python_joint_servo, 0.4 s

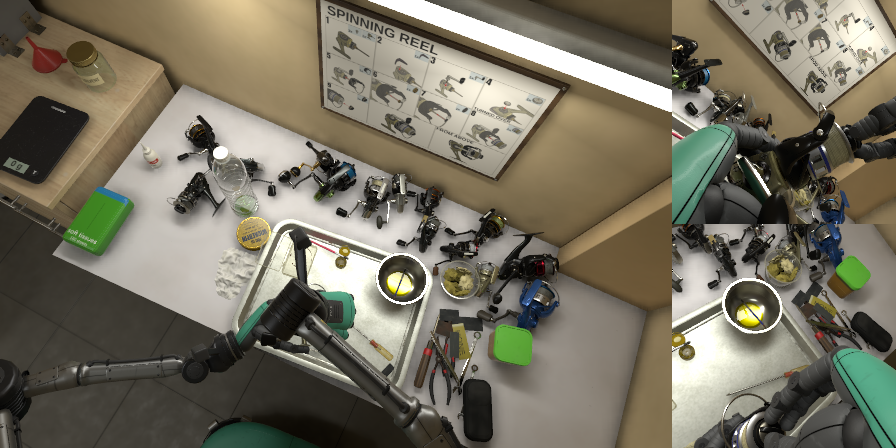R joints 115 19 -88 88 88 -104 138, 524 1 257, -1 38 -92, 36 -86 -36, 6, tips 15 37 125, 24 56 126, 6 59 126, -10 42 57, -22 42 51. L joints 60 61 -82 123 127 25 22, 497 16 173, 20 -98 -5, -98 -20 -1, 75, tips 15 -1 125, 24 -94 125, 6 -88 125, -10 -43 54, -22 -42 51. Torso joints 198. Base. Camera 399 -78 1039, 34 12 -93, 35 -94 0
right.servo_j([2.007, 0.323, -1.534, 1.534, 1.529, -1.821, 2.415])
right.gripper.move(0.006)
right.move_thumb(0.015, 0.037, 0.125)
right.move_index(0.024, 0.056, 0.126)
right.move_middle(0.006, 0.059, 0.126)
right.move_ring(-0.010, 0.042, 0.057)
right.move_little(-0.022, 0.042, 0.051)
left.servo_j([1.052, 1.060, -1.426, 2.149, 2.224, 0.434, 0.387])
left.gripper.move(0.075)
left.move_thumb(0.015, -0.001, 0.125)
left.move_index(0.024, -0.094, 0.125)
left.move_middle(0.006, -0.088, 0.125)
left.move_ring(-0.010, -0.043, 0.054)
left.move_little(-0.022, -0.042, 0.051)
torso.move(0.198)
base.move(0.000, 0.000, 0.000)

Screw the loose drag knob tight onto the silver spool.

right.servo_j([2.037, 0.331, -1.561, 1.531, 1.560, -1.803, 2.405])
right.gripper.move(0.023)
right.move_thumb(0.015, 0.028, 0.124)
right.move_index(0.024, 0.066, 0.125)
right.move_middle(0.006, 0.065, 0.125)
right.move_ring(-0.010, 0.040, 0.065)
right.move_little(-0.021, 0.039, 0.058)
left.servo_j([1.053, 1.054, -1.430, 2.142, 2.223, 0.429, 0.382])
left.gripper.move(0.060)
left.move_thumb(0.018, -0.040, 0.121)
left.move_index(0.022, -0.067, 0.125)
left.move_middle(0.005, -0.079, 0.125)
left.move_ring(-0.010, -0.043, 0.056)
left.move_little(-0.021, -0.042, 0.051)
torso.move(0.201)
